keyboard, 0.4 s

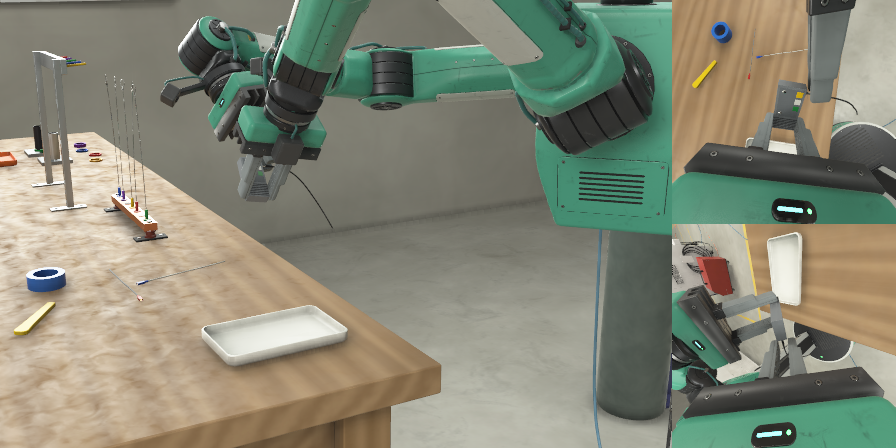R -104 242 1206, 45 74 -50, -45 67 59, 13. L -111 271 1145, -36 87 34, 87 18 45, 31. Camera 450, 0 27 96, 100 1 0

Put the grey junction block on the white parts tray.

R> r13 w28 z27 L> d1 f7 s12 k2 q1 l3 x31
